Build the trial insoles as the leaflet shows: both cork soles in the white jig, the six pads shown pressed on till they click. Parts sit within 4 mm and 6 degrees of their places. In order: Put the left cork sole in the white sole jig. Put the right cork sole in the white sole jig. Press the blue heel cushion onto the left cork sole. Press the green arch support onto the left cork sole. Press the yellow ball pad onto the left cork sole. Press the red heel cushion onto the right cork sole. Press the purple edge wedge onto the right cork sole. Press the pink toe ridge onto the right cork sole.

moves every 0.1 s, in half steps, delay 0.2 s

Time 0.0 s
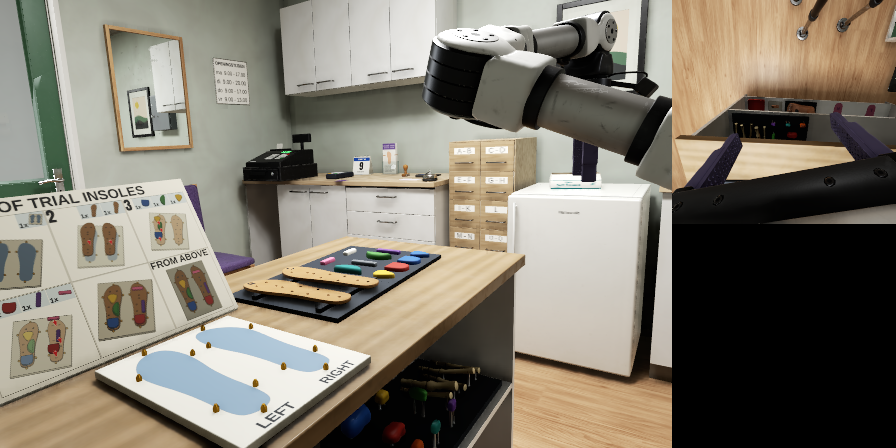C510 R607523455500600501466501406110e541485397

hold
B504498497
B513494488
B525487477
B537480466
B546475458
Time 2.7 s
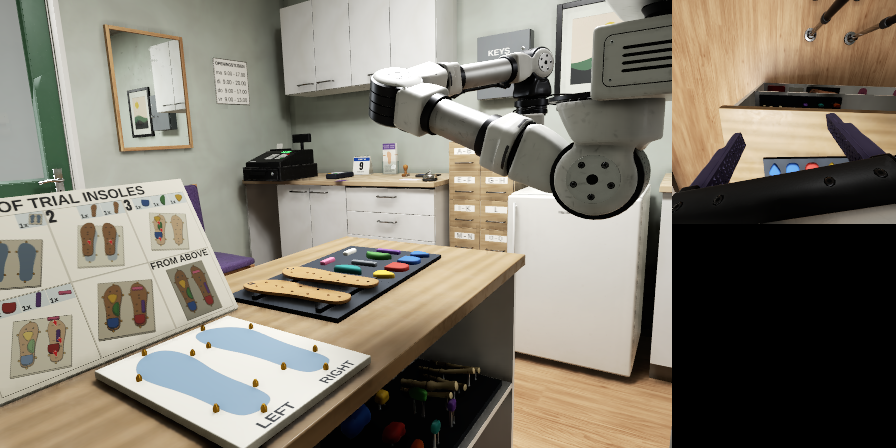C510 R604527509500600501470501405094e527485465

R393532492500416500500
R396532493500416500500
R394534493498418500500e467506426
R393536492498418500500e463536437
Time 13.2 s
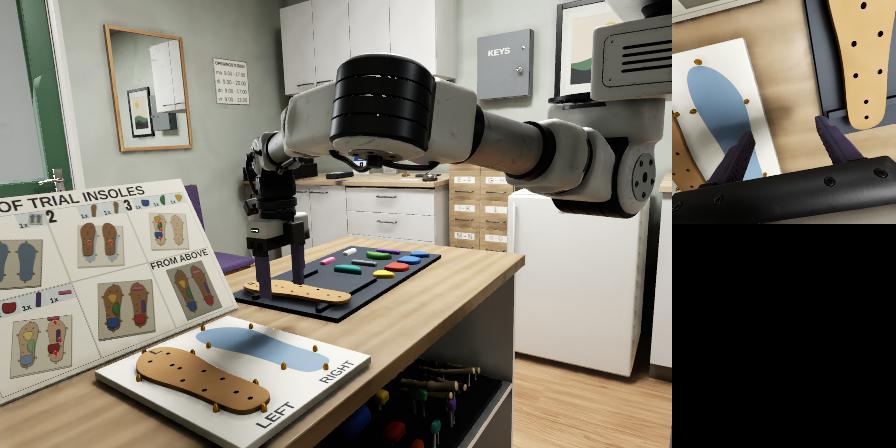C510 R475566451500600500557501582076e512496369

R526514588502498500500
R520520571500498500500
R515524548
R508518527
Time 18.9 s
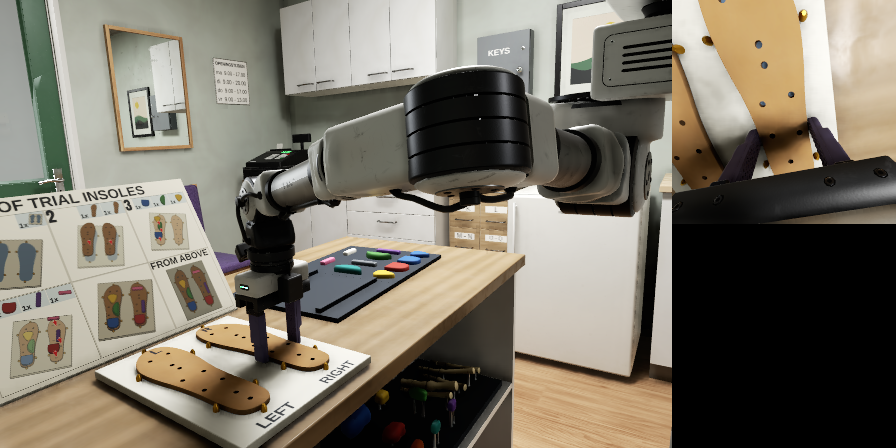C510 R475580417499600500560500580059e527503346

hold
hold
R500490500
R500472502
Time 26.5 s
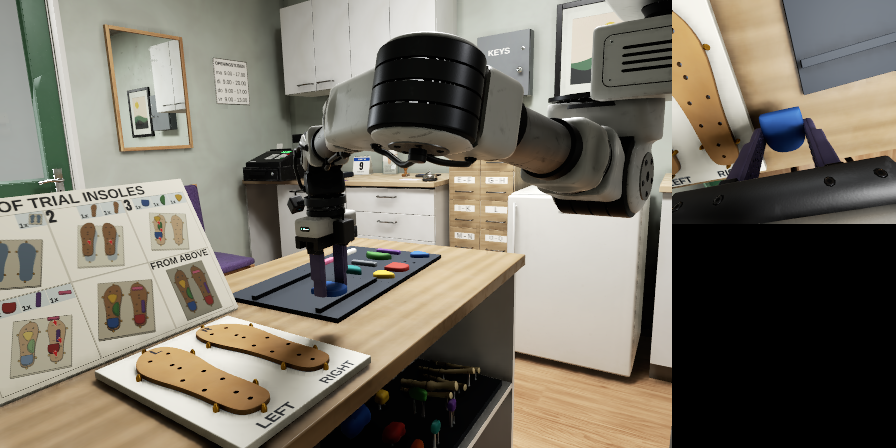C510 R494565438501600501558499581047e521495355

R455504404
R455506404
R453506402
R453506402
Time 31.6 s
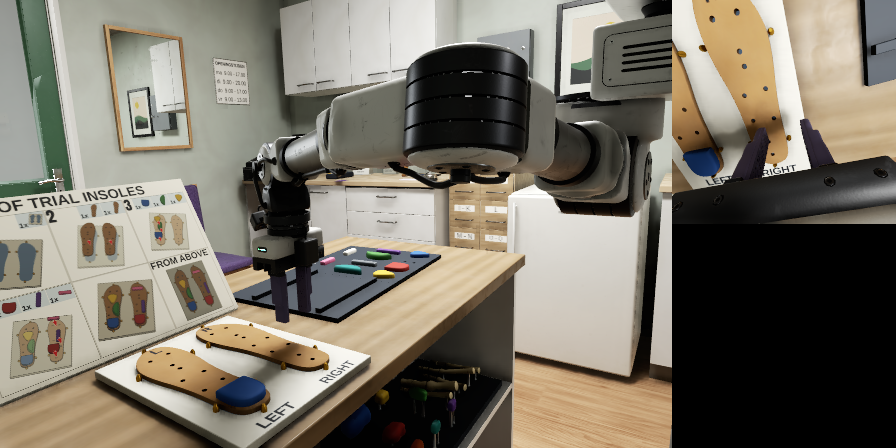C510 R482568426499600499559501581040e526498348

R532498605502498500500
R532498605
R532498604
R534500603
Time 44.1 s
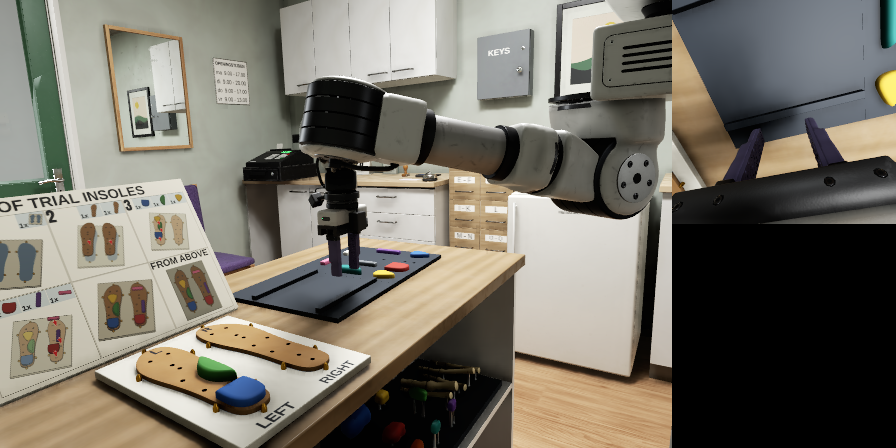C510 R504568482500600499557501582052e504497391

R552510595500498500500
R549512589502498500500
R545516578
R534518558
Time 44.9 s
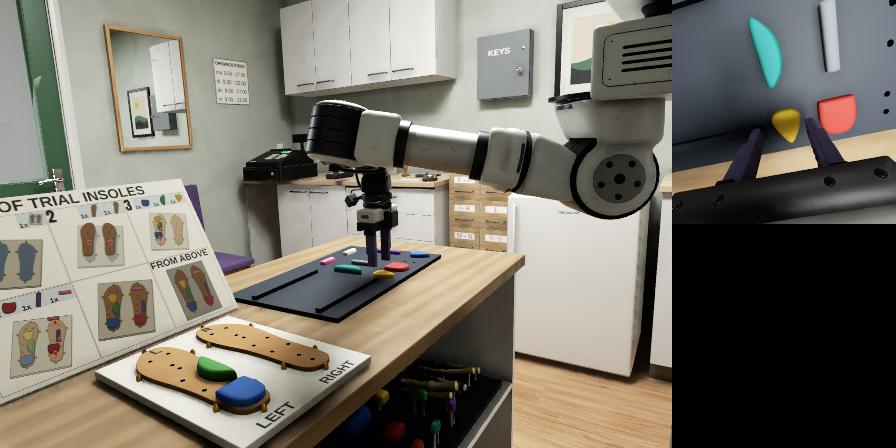C510 R522574514500600500555500583052e503501427

hold
hold
R500514502
R500526502
R500528500
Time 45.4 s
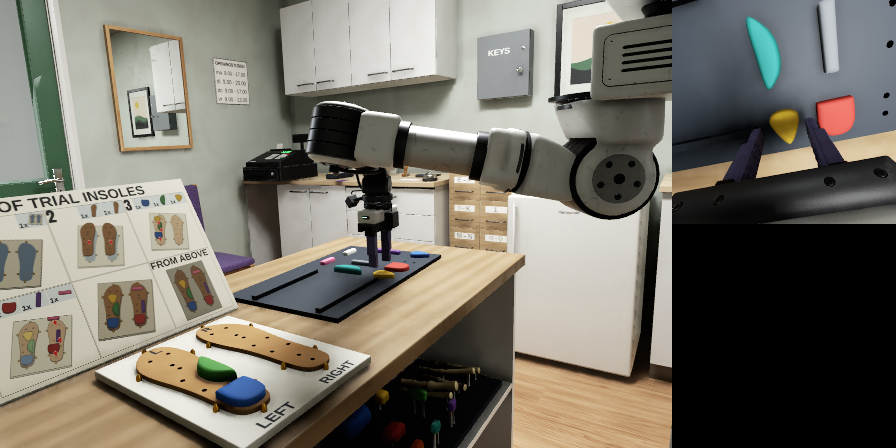C510 R522574515500600500555500584052e503501428

R500524500
R502518500
R500512500
hold
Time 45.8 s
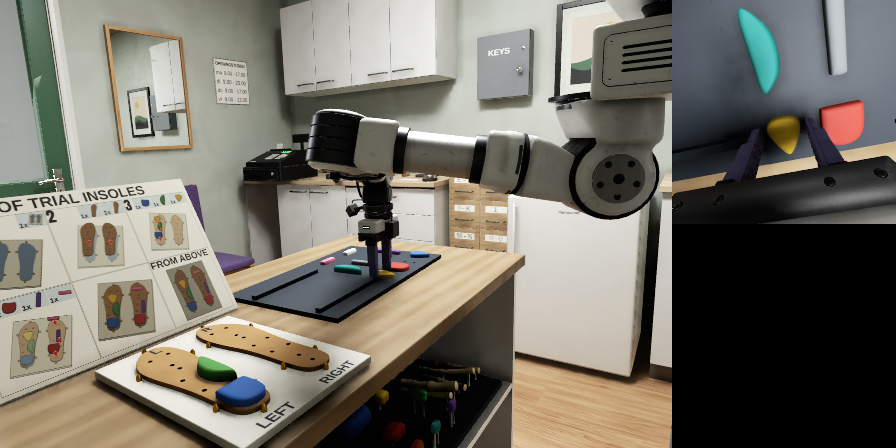C510 R523580515500600500555500584052e502504429

hold
R500500500500502500476
hold
hold
hold
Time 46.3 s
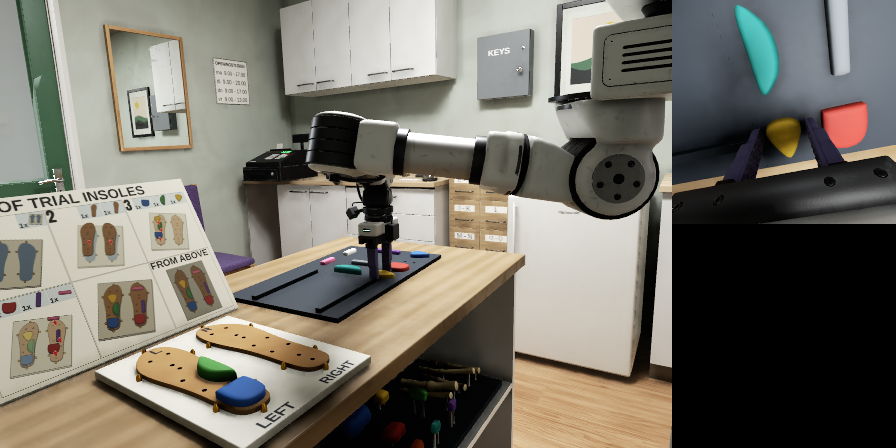C510 R522581515500600500555500583052e502504429

hold
hold
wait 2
R500482500
R497464495
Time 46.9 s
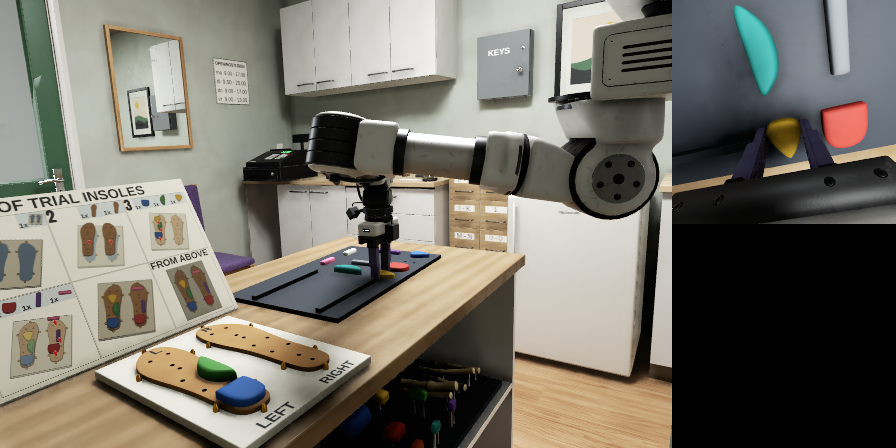C510 R522581515500600500556500583040e502504429

R482456475
R462458451
R448464434
R441474423
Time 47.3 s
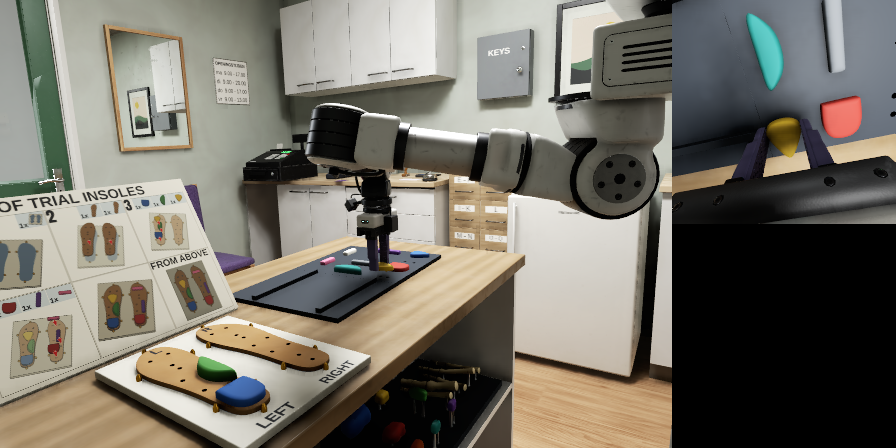C510 R521575513500600500556500583040e502501426

R438482418500502500500e499496408
R436486416
R436488416
R436490416
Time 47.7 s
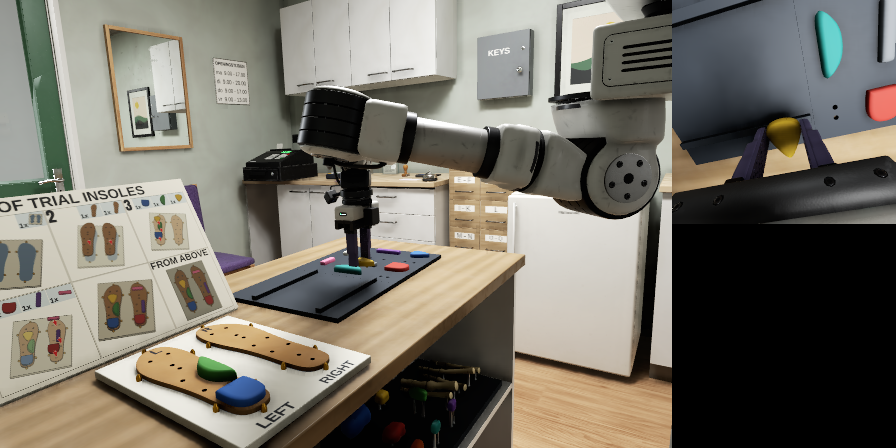C510 R508568497500600500556500583040e501498407

R436494416500502500500
R436494418
R436496418
R436496416
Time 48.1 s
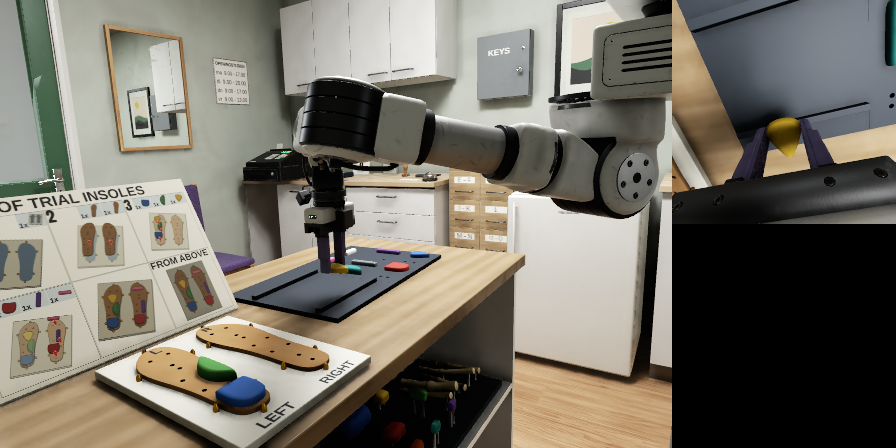C510 R494566478500600500557500582040e504497389

R436498416500502500500
R436498416
R436498416
R436500416
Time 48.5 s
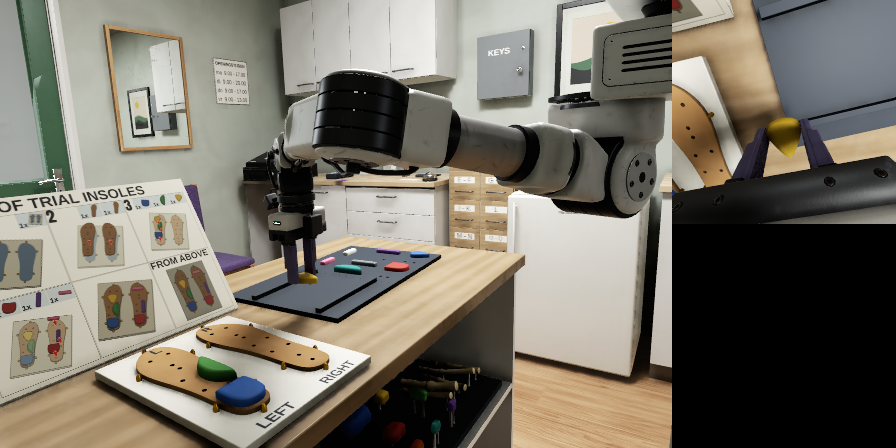C510 R480565460500600501558499582040e508498375

R436502416
R436504416500502500500
R436504416
R436506416
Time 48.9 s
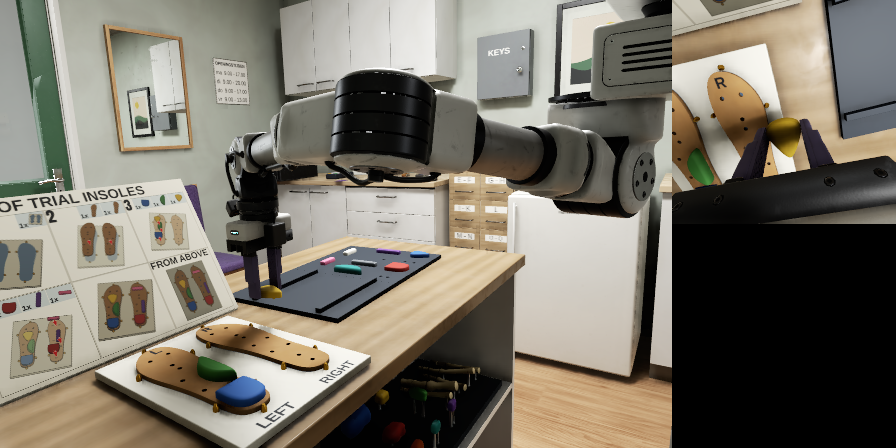C510 R465565441500600501558499582040e513500365

R436506416498500502500
R438508418498502502500
R442512425
R448516434
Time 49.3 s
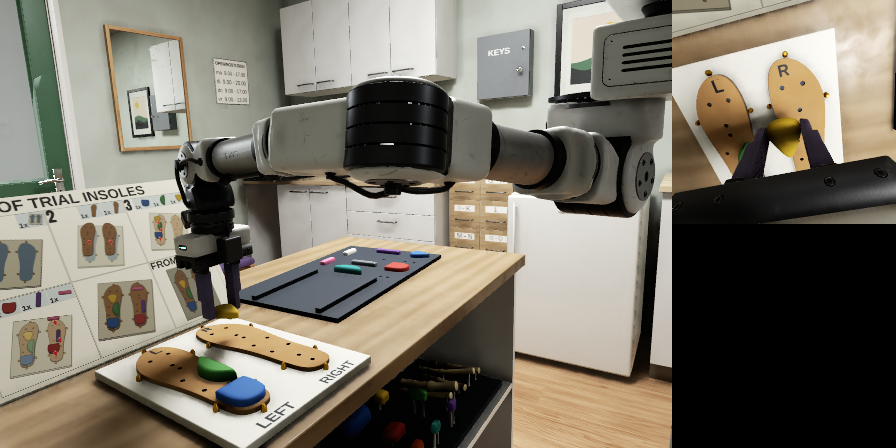C510 R451566423500600500559499581040e515502360

R462518449
R474518467
R486512485
hold
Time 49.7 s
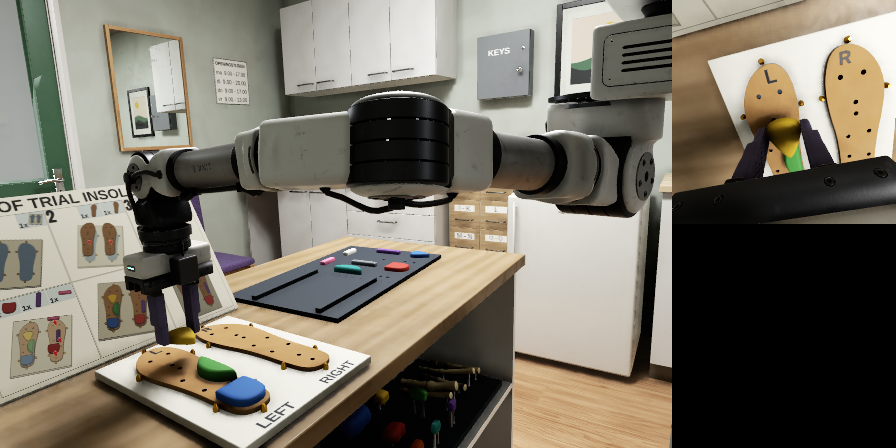C510 R440570409500600500559500580040e515506359

hold
hold
R500512500500502500500
R500524500498502500500
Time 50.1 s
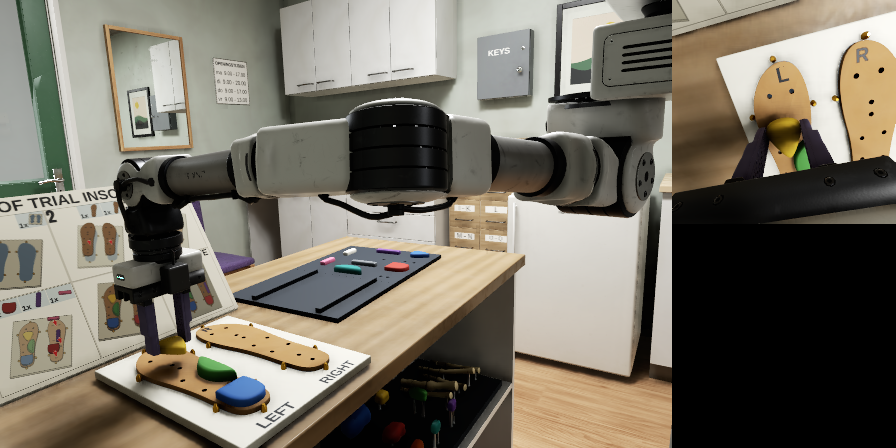C510 R438571407500600500559500580040e515507360

R502526502
R502520502
R500516500
R498514500
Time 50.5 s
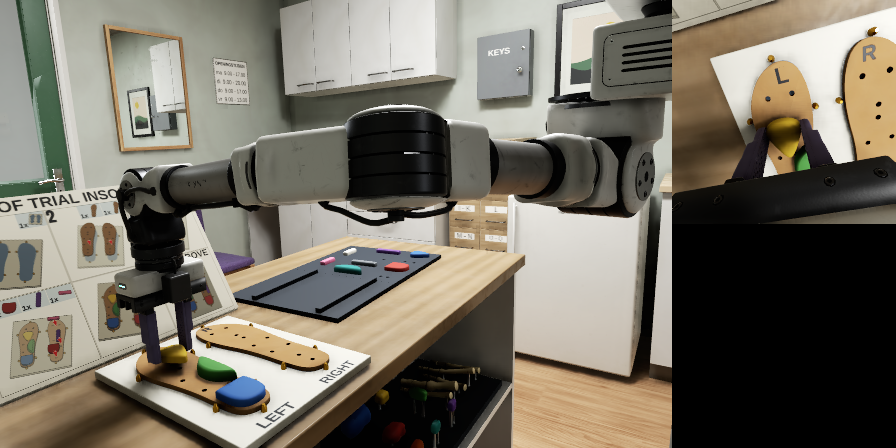C510 R438575407500600499560501580040e515508360

R500514500
R500516500
R500522500
R500526500
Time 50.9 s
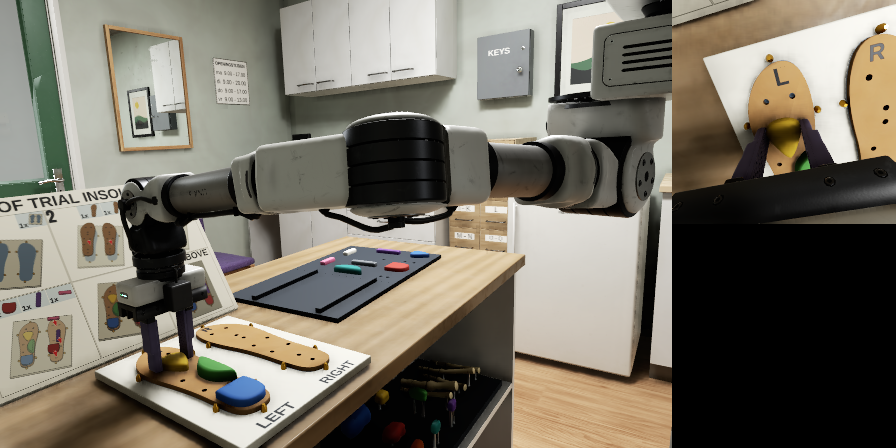C510 R438578407500600499560501580040e514510360

R500526500
hold
hold
R500510500
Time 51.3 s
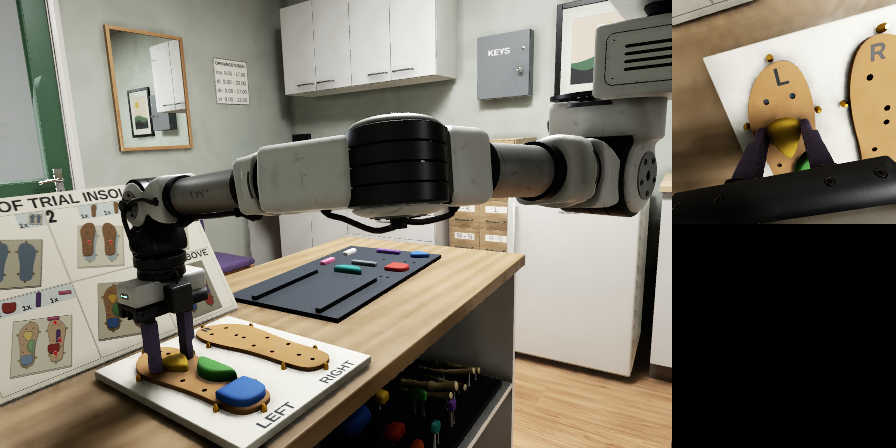C510 R438578407499600500560501580040e514510360

R500496500e502504498
R500494500
hold
R502496500
R500498500
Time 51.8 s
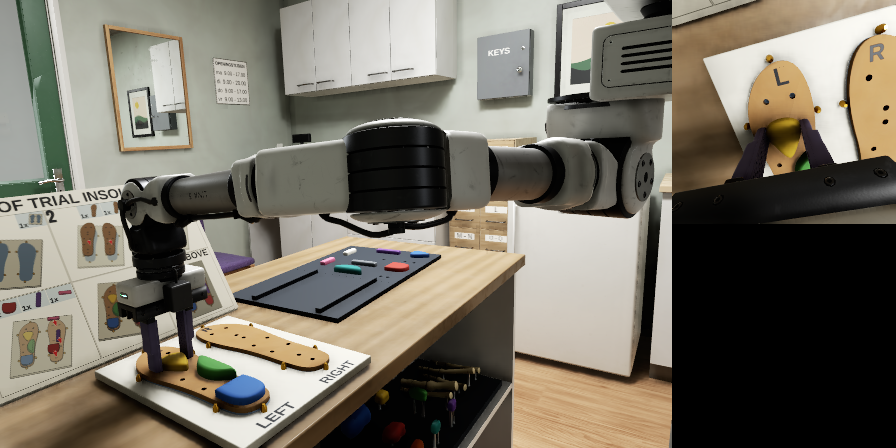C510 R438578407500600499560501580040e515511359

hold
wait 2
R502498498
hold
hold
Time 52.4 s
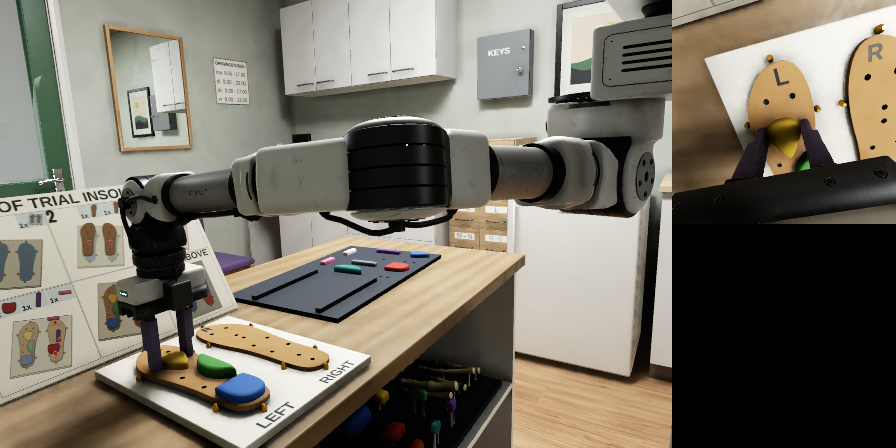C510 R438577407499600499560501580040e515510359

R500500500
hold
R500502500
R500506500
R500506500500500500511
R500504500
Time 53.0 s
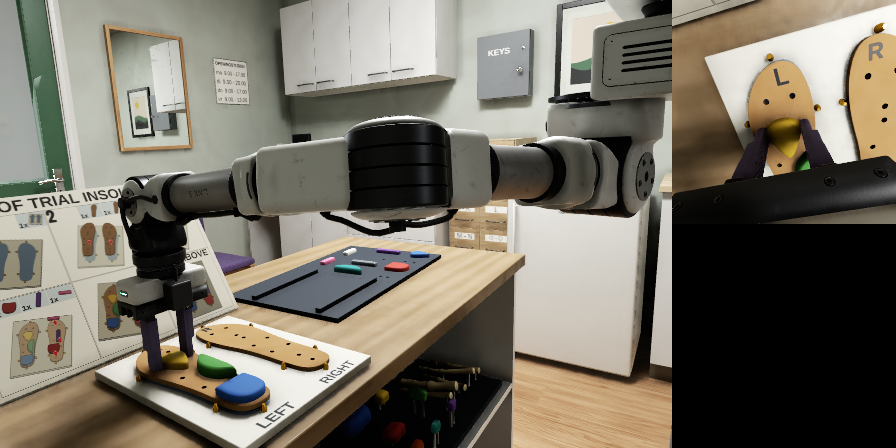C510 R438577407500600499560501580040e515510359

hold
hold
hold
hold
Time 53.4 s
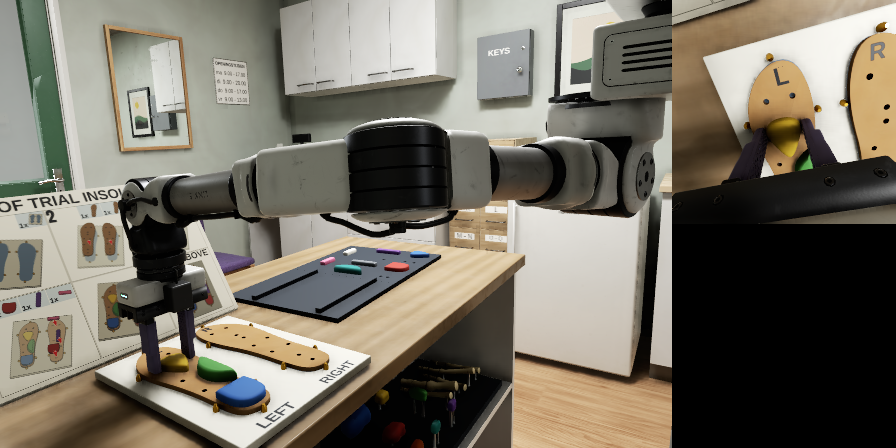C510 R438578407499600499560501580050e515511359

R500490500
R500474502
R512464518
R535468543
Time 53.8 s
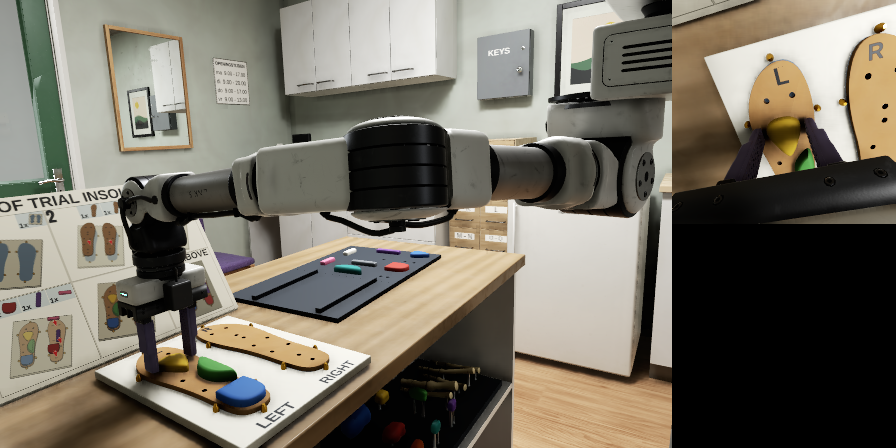C510 R438576407499600499560501580051e515510359

R552476566
R561482578500498500500
R564488584500498500508
R567492585
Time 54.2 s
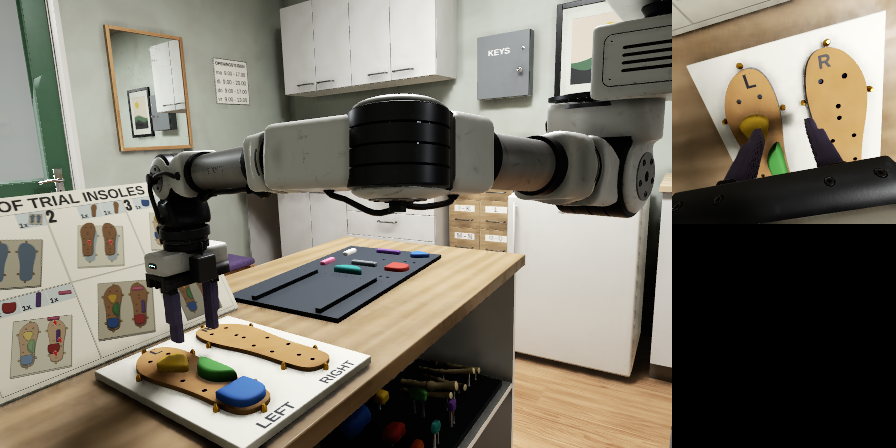C510 R447570417499600499560501580051e515506359

R567492585502500498500
R567494587502498498500
R567496587
R567496585
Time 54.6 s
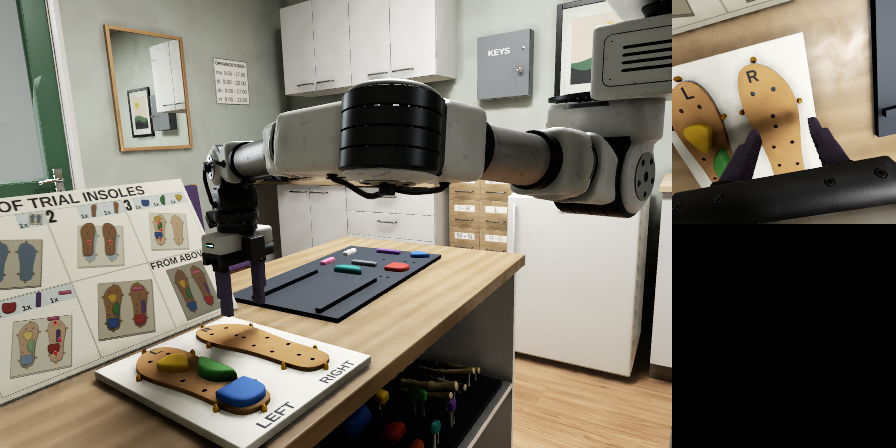C510 R461568436499600499559501581059e514502362

R567498585
R567498585
R567498585500498500500
R567500585
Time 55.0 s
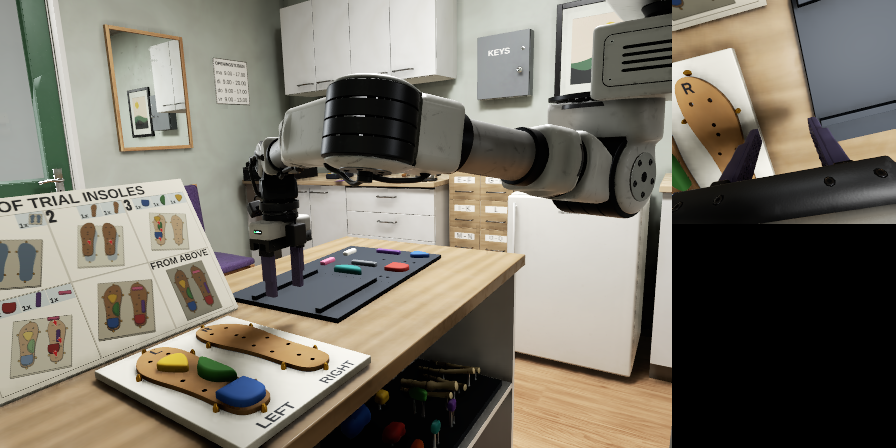C510 R476567455499600499559501581059e510500370

R567500585
R567500585
R567502585
R567502585502498500500
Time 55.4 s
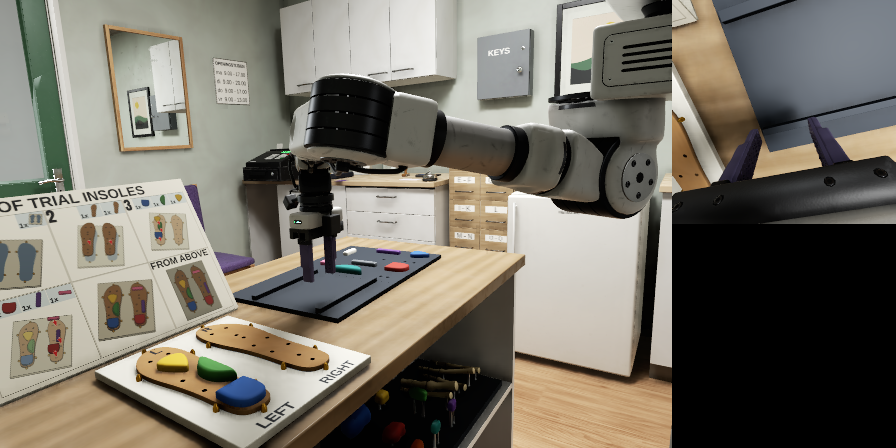C510 R491567473499600499558501582059e505498383

R565502586e485510579
R565504586e489510585
R567506585
R567506585500498500500
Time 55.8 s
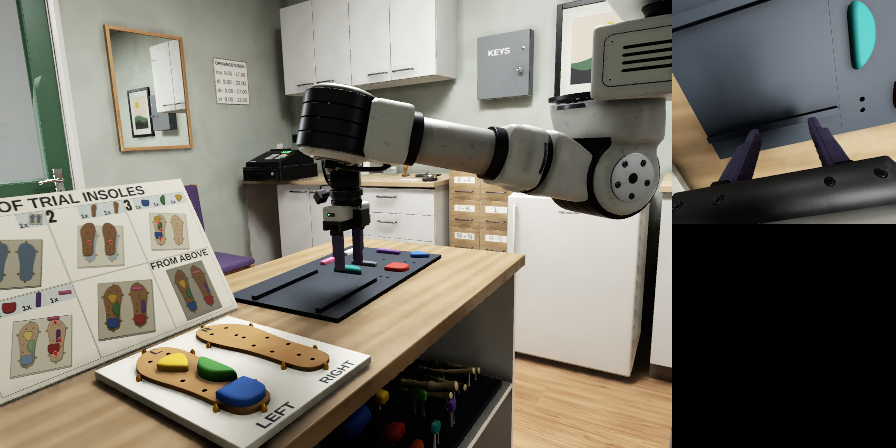C510 R506568492499600500557500582059e502498401

R567506585
R567508585
R564510582
R558514575
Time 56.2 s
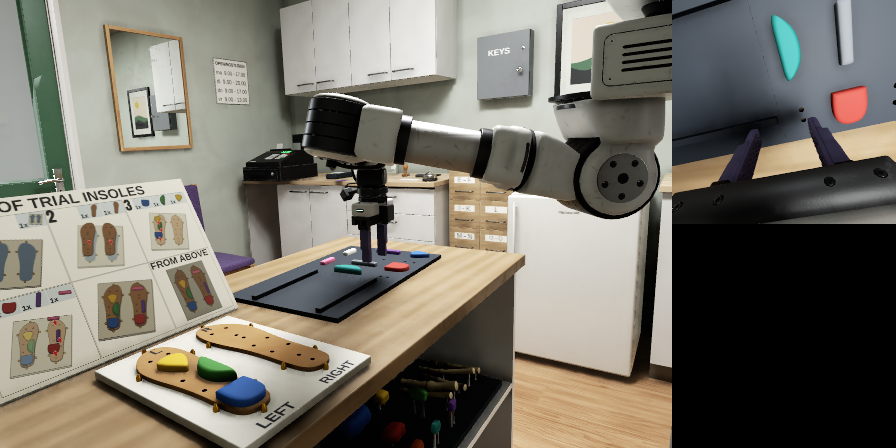C510 R521569511500600500556501583059e502499421

R547516561
R532518542502498500500
R518516525
hold
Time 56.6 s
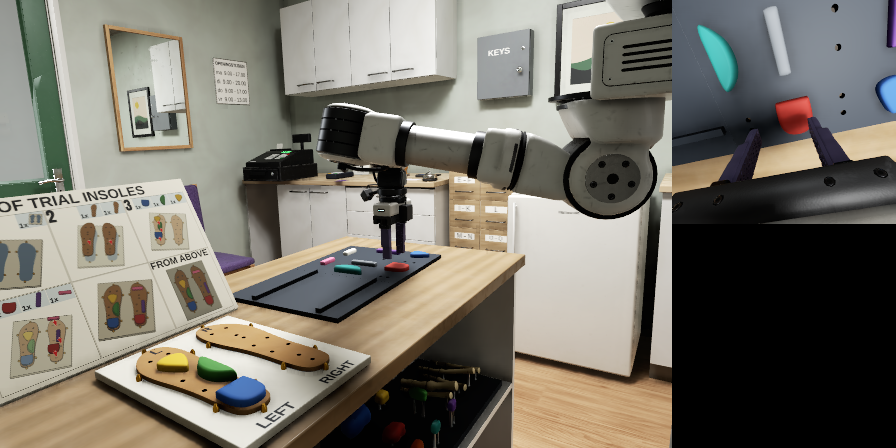C510 R533572526500600500556500583059e506501439

hold
hold
hold
R500512500
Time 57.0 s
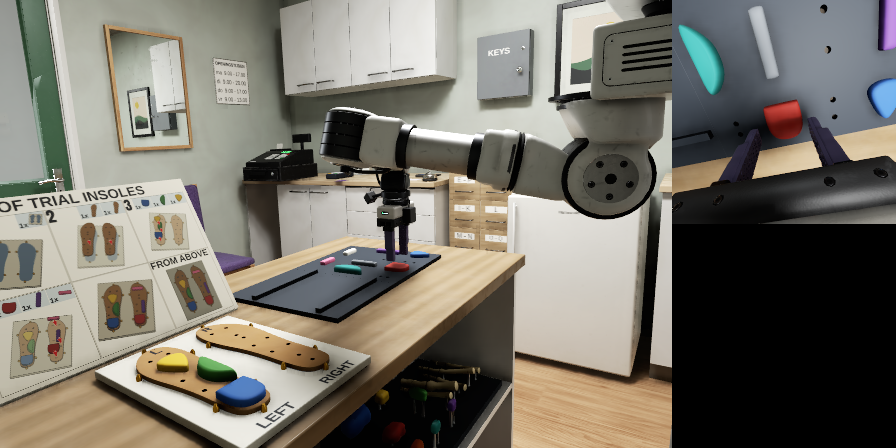C510 R534574528500600500555500583059e507502443

R500524502
R502528502
R500526500
R500518498
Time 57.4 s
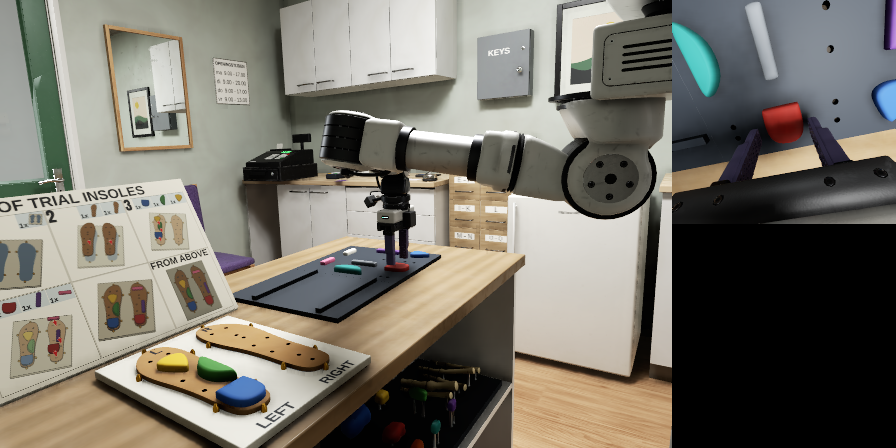C510 R534577528500600500555500583059e507503443

R500510500
R500506500
hold
R500500500
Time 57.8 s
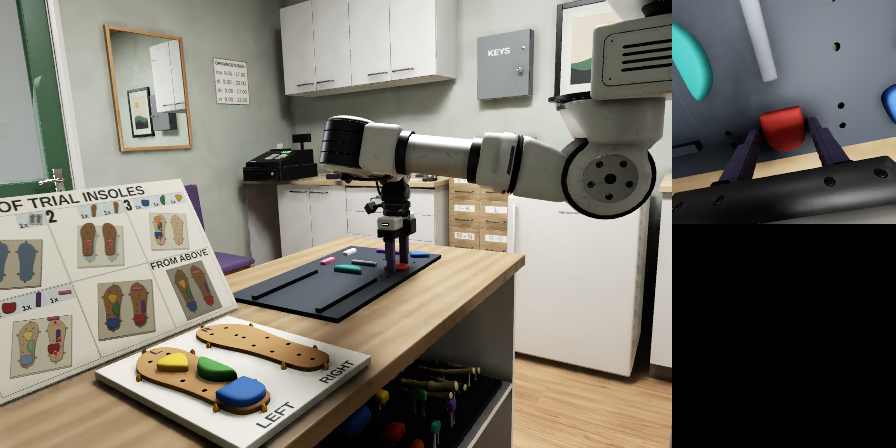C510 R534581528500600500555500583059e507505443

R500498500500500500477
hold
R500500500
hold
hold
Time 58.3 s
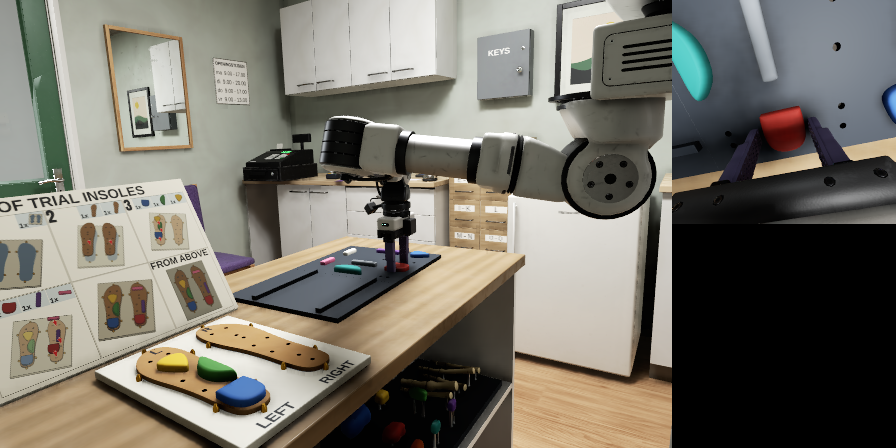C510 R534581528500600500555500583059e507505443

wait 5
R500502502
hold
hold
hold
R500484500
R499464494
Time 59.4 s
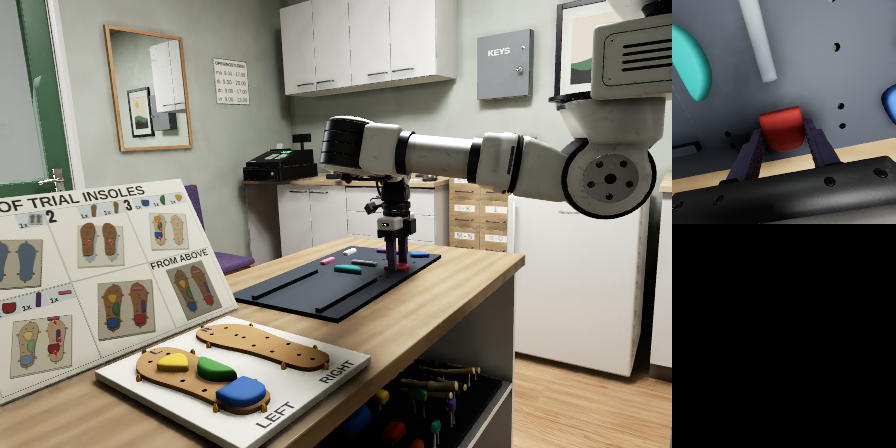C510 R534581528500600500555500583047e507505444

R489454470
R476456442500502500500
R467464419
R464474406
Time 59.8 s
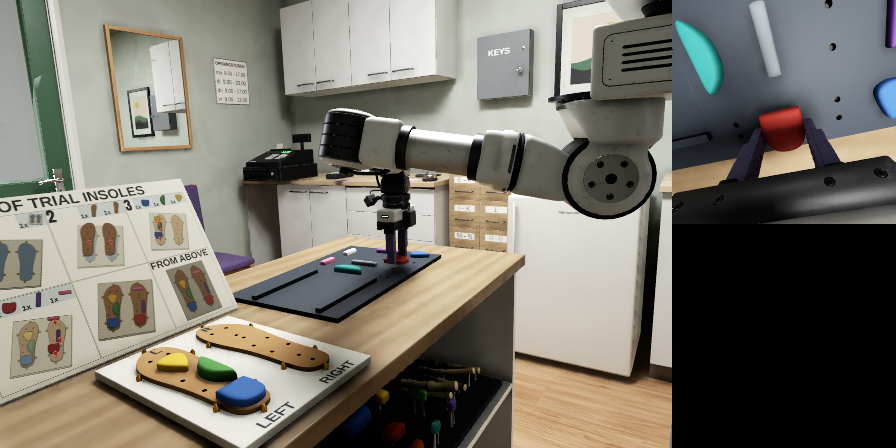C510 R533575525500600500556500583047e506502440

R463480402
R461486400498502498500e492492393
R460488398e498498392
R460492398
